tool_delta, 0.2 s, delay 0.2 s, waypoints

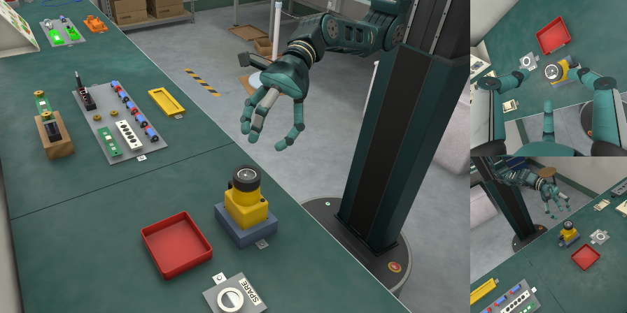R 53 406 583, -40 83 -40, 33 54 78, 70, tips 0 -44 152, 38 22 153, -37 22 153. Base. Camera 636, 0 62 79, 100 -1 0

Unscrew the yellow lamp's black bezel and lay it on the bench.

R501496508492498501499t500500500i499500500m500500499 B500500500
